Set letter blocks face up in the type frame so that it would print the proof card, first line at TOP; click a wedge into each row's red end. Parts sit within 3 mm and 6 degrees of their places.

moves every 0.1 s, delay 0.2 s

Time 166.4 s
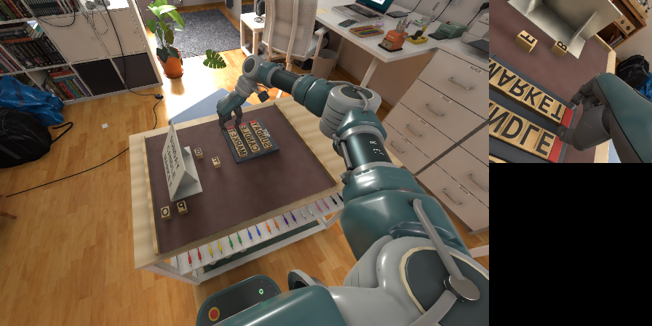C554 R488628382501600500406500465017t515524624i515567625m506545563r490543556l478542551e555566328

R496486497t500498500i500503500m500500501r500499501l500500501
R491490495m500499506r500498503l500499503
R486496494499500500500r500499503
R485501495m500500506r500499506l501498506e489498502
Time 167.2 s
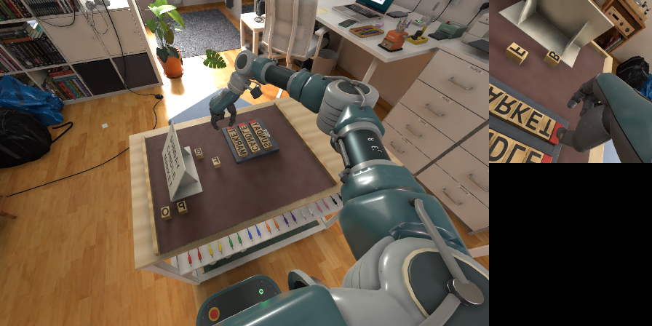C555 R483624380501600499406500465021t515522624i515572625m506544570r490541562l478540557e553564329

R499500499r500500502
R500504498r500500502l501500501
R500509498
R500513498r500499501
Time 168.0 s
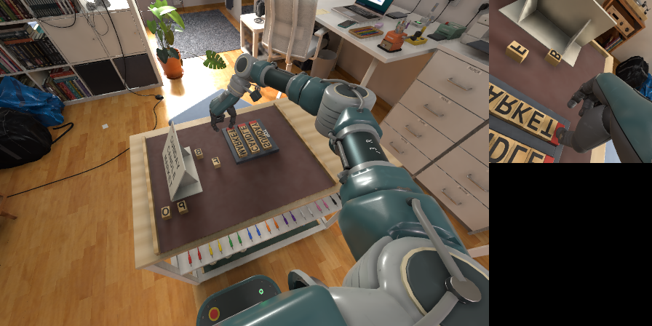C554 R482626380500600499406500465021t516521624i515572625m506543574r490540566l479539559e552566330

R501517498
R502510498
R502502498t497501502
R501496498
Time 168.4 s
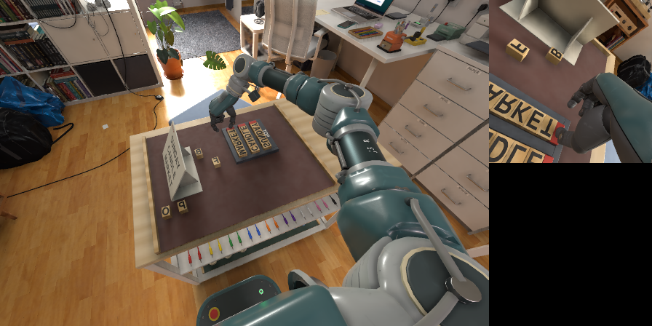C554 R482626381502600500406502465021t516521624i515572625m506543574r490540566l478539560e550566330

R502492498
R508493500500500502500
R514496503t501500499
R515502503
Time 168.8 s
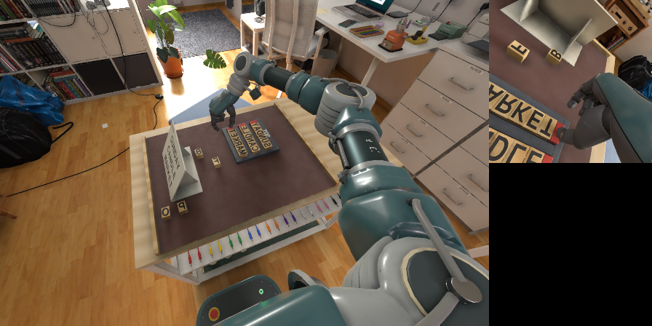C555 R483624380502600499407501464020t514522626i515572625m506543574r490540566l478539560e553565328

R510505502
R504509500e498503500
R501511499t500504500i500497500e497502500
R500508499i500495500
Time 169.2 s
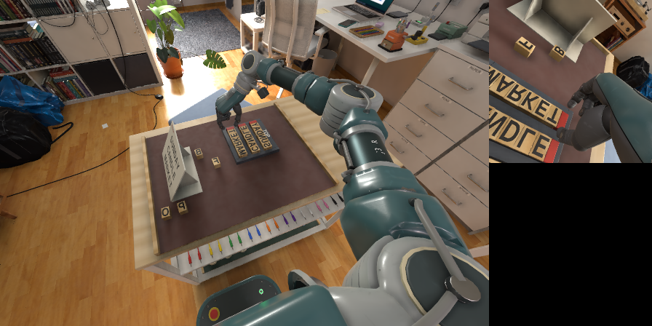C554 R488625381501600499407500464020t515522625i515572625m506543574r490540566l478539560e555566328

R500504499
Rt500503500i500498500m500500499r500500499l501500499
Rt500503499r500501498l501501498
R500499499t500504499i500498499m500500498
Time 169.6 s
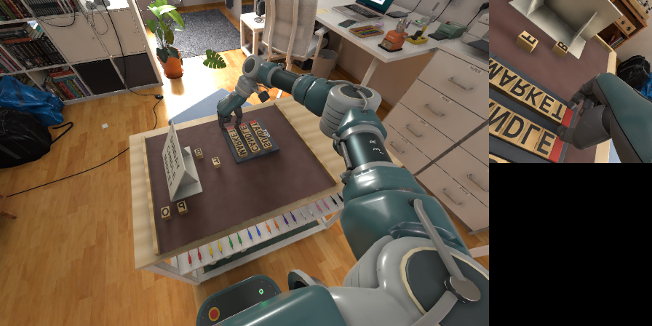C554 R489628382501600499407500465016t515525625i515569625m506543574r490540566l478539560e555566328

R500497499
Rr500500499l500500499
hold
hold
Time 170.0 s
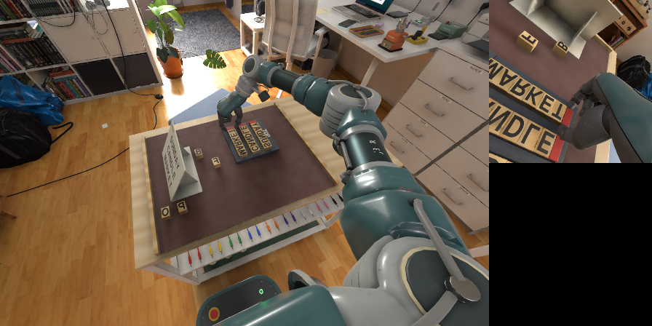C555 R489628381501600499407500464015t515526624i515569625m506543572r490541564l479540558e555566328

hold
R499497498501500500500t500501500i500498500
R498495498i500499500
R498492499t500499500i500501500
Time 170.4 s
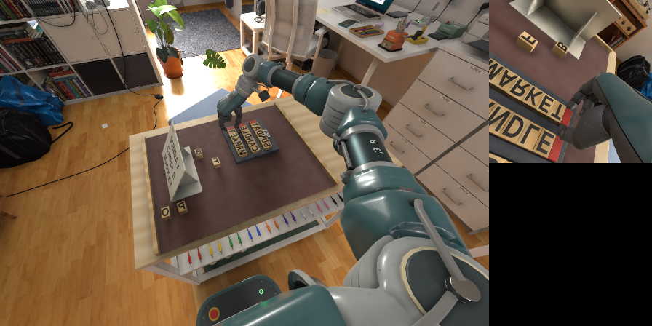C555 R489627381501600499407500464014t515527624i515569625m506543572r490540564l479540557e555566328

R499491499t500498500i500503500
R500487499t500495500m500500501r500500501l500500501
R500482498m500500502r500500502
R500476498t500492500i500507500l500500502
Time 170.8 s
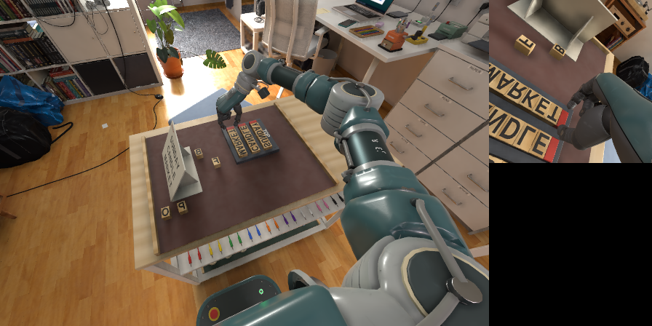C555 R488624382501600500407501464017t515525624i515570625m506543572r490540564l479540558e555564328

R501470496t500488500i500512500
R503459492t500484500i500516500e510483499
R504450485t500485500i500514500e517476497
R508449475
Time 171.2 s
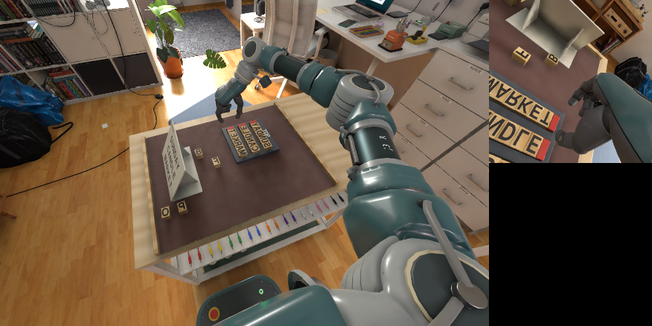C555 R489614381501600500407501464031t515515624i515579625m507543574r490540566l479539559e557561328

R512456465
R516467456
R518478452
R514489460e534496482
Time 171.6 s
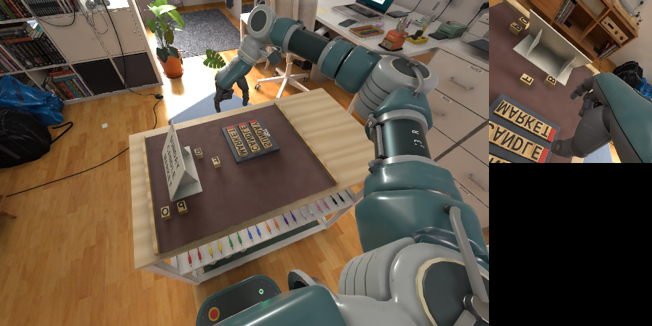C554 R493593368501600501406501465049t515503624i515591625m507543574r490540566l479540559e572551324

R508496473
R503500487
hold
R499499499500500501500
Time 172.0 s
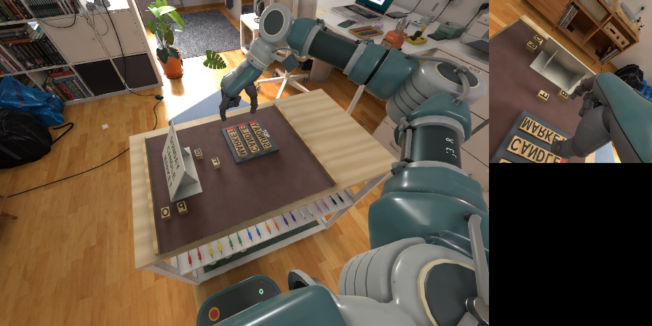C554 R498591356501600500406501465049t515502624i515591625m507543574r490540566l479540559e581551319

hold
hold
hold
hold
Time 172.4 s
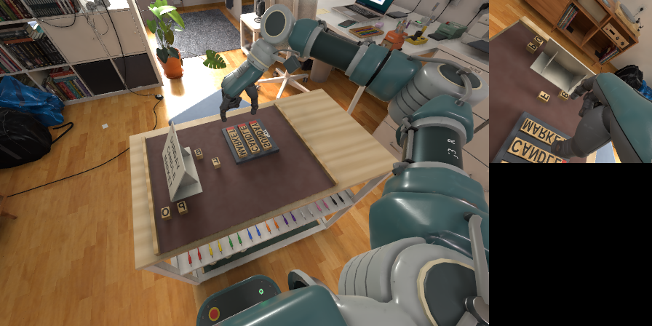C554 R497591356500600500406500465049t515502624i515591625m507543574r490540566l479540559e582551318

hold
R500500498
hold
hold
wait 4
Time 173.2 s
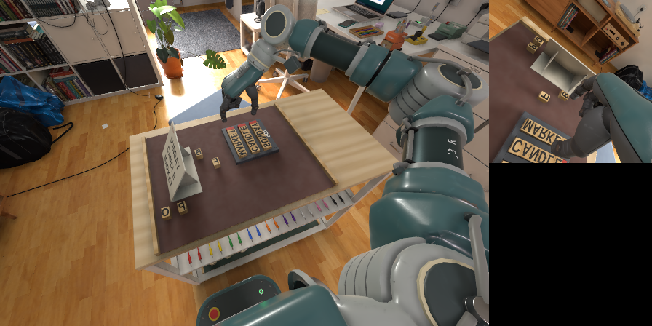C554 R498591356500600500406500465049t515502624i515591625m507543574r490540566l479540559e582551318

hold
hold
hold
hold
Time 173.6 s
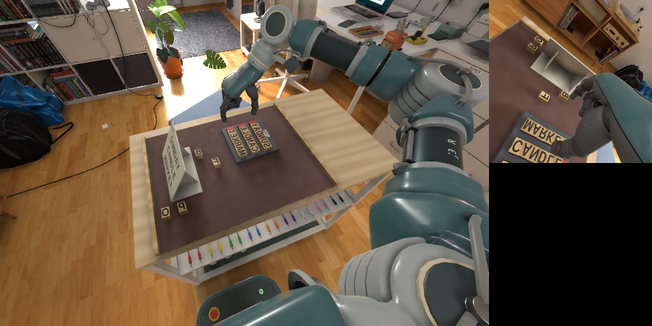C554 R498591356500600500406500465049t515502624i515591625m507543574r490540566l479540559e582551318

done
